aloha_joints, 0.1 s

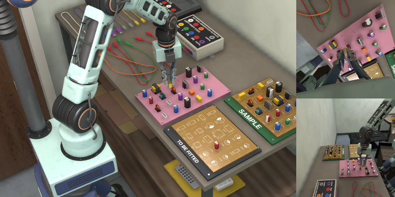R joints -22 26 3 111 -2 42 -51, 445 191 67, 1 0 -100, 98 -21 1, 11. Torso joints 363. Camera -176 -1094 1312, 28 68 -68, 89 -44 -7
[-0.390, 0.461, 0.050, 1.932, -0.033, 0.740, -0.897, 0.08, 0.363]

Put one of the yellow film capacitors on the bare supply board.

[-0.363, 0.378, -0.058, 2.061, 0.027, 0.704, -0.643, 0.06, 0.363]
